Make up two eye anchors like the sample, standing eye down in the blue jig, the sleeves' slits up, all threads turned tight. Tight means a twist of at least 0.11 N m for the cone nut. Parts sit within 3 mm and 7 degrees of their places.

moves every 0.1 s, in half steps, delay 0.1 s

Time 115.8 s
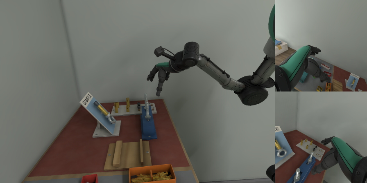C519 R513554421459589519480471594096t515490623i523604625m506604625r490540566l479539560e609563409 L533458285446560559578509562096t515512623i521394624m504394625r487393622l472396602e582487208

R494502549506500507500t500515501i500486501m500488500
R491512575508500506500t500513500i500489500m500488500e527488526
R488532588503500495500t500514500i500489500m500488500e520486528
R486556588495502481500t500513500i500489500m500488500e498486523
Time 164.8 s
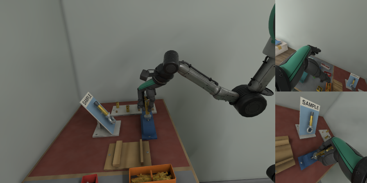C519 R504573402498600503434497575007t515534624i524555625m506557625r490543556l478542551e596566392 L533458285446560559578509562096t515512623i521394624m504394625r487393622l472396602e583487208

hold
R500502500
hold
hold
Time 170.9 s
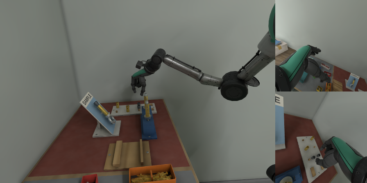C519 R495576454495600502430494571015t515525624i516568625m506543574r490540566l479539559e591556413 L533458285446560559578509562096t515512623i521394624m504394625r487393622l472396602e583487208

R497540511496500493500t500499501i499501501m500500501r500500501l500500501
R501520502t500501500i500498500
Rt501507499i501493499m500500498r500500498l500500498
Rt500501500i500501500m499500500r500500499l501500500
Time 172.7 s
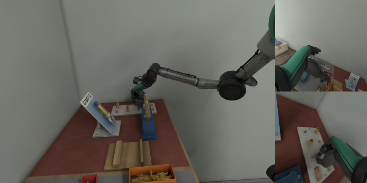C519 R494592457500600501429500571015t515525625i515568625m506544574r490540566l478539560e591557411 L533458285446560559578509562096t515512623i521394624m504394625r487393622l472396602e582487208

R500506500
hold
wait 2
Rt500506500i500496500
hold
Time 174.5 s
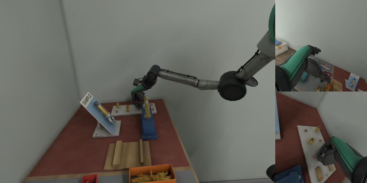C519 R494593457500600501429499571004t515534624i515562625m506544569r490540561l479539555e591557411 L533458285446560559578509562096t515512623i521394624m504394625r487393622l472396602e582487208

Rm500500497r500501497l500500498
R500494500
R500482500
R499458498501502502500m500500497r500501498l500501498
R503428495504504507500
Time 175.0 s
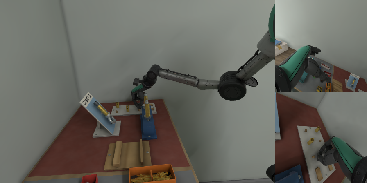C519 R494591457500600501429499571004t515534624i515562625m506544566r490541558l479539553e591557411 L533458285446560559578509562096t515512623i521394624m504394625r487393622l472396602e582487208

R507404488508506514500e517502508
R515388478515510525500m500501499r499501499l500501499
R520384464516516531500
R524394450515524533500
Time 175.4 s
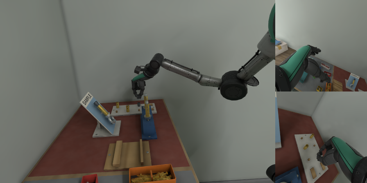C519 R496571454487599509434485574004t515534624i515562625m507545563r490542556l478541551e596559411 L533458286446560559578509562096t515512623i521394624m504394625r487393622l472396602e582487208

R526416435507530527500
R529450420495540512500
R529478414484544494500
R522494420475542476500
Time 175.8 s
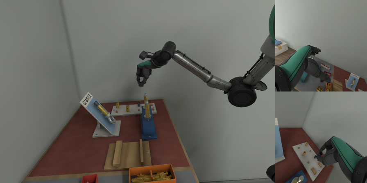C519 R501556440475596515456475586004t515534624i515562625m507545563r490542556l478541551e594563401 L534458285446560559578509562096t515512623i521394624m504394625r487393622l472396602e582487208

R516500436472534466500
R511502456477524467500
R507502473485514475500
hold
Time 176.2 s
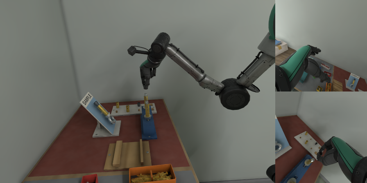C519 R505556428496600503474496596004t515534624i515562625m507545563r490542556l478541551e582559396 L533458285446560559578509562096t515512623i521394624m504394625r487393622l472396602e582487208

R501500496
hold
hold
hold
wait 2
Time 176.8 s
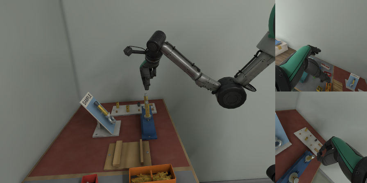C519 R505557427500600501475499597004t515534624i515562625m507545563r490542556l478541551e581559396 L533458285446560559578509562096t515512623i521394624m504394625r487393622l472396602e583487208

R499500498
R499502496
R497504495
R497504495
R496504493
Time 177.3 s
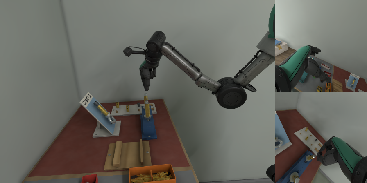C519 R505557427500600501474499597004t515534624i515562625m507545563r490542556l478541551e581559396 L533458285446560559578509562096t515512623i521394624m504394625r487393622l472396602e582487208

R497504490
R497506490
R497506490
R496506493
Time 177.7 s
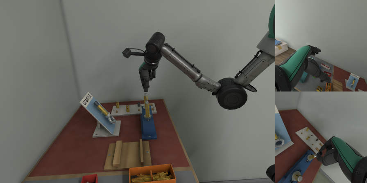C519 R504558425500600501475499597004t515534624i515562625m507545563r490542556l478541551e581559395 L533458285446560559578509562096t515512623i521394624m504394625r487393622l472396602e582487208

R497506497
R499506498
hold
R500504500
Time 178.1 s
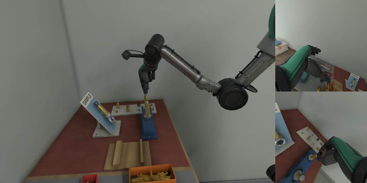C519 R504560424500600501475499597004t515534624i515562625m507545563r490542556l478541551e581559394 L533458285446560559578509562096t515512623i521394624m504394625r487393622l472396602e582487208

R500504500
R500504500
R500502500
R500502500
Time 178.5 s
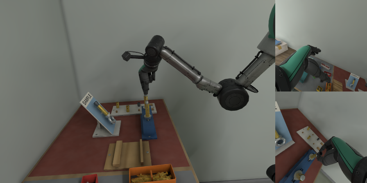C519 R504560424500600501475499597004t515534624i515562625m507545563r490542556l478541551e582560394 L533458285446560559578509562096t515512623i521394624m504394625r487393622l472396602e582487208

R500504500
hold
R500500500
hold
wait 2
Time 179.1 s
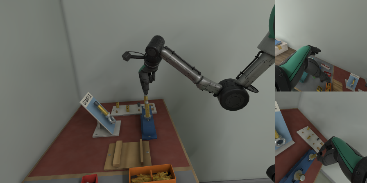C519 R504560424500600501475499597004t515534624i515562625m507545563r490542556l478541551e582560394 L533458285446560559578509562096t515512623i521394624m504394625r487393622l472396602e582487208

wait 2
R499500498t501508498i501492498m500500501
Rt500499500i500501500m500500502r500500502l500500501
Rt500495500i500505500r500499502l500499502
Rt496496500i503504500m500500503r500499503
Rt492499500i508501500l501499502
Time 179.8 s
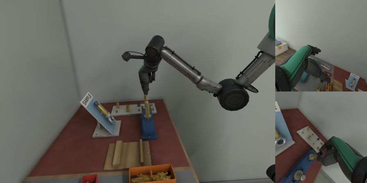C519 R504561424500600501474499597010t514530624i516566625m507545565r490541558l478540553e582560394 L533458285446560559578509562096t515512623i521394624m504394625r487393622l472396602e582487208

Rt488504500i511496500m500500502r500500502l501500502
Rt489506500i510494500m500500502
Rt496507500i505493500r500500501
Rt503509499i499492498r500500501l500500501
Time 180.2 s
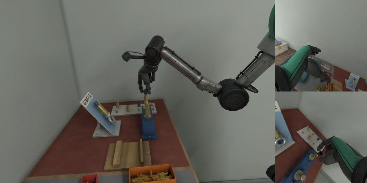C519 R504561424500600501474499597002t502535624i528560626m507545568r490541560l478540554e582560394 L533458285446560559578509562096t515512623i521394624m504394625r487393622l472396602e582487208

Rt508510498i495490497m500500501
Rt509507499i495493498r500500501
hold
Rt508505499i496494498
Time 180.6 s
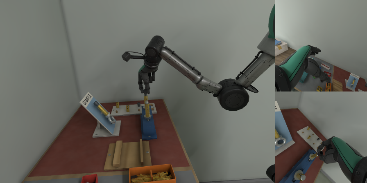C519 R504561424500600501474499597000t506539624i525557625m507545569r490541561l478540555e582560394 L533458285446560559578509562096t515512623i521394624m504394625r487393622l472396602e582487208

Rt508505499
Rt509506498i496494497m500500501l501500501
Rt509507497i495494497r500500501
Rt509508497i495494497
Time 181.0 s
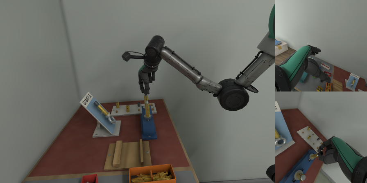C519 R504561424500600501474499597001t509536624i521559625m507545570r490541562l479540556e582560394 L533458285446560559578509562096t515512623i521394624m504394625r487393622l472396602e582487208

Rt509509497i496493497
hold
Rt503499500i498501500
Rt502497500i499503501
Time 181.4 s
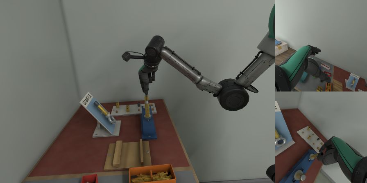C519 R504561424500600501474499597000t517538624i516558624m507545570r490541562l479540556e582560394 L533458285446560559578509562096t515512623i521394624m504394625r487393622l472396602e582487208

Rt500492500i499508501
Rt498494500i500506500
Rt493497500i505502500
Rt488502500i510498500
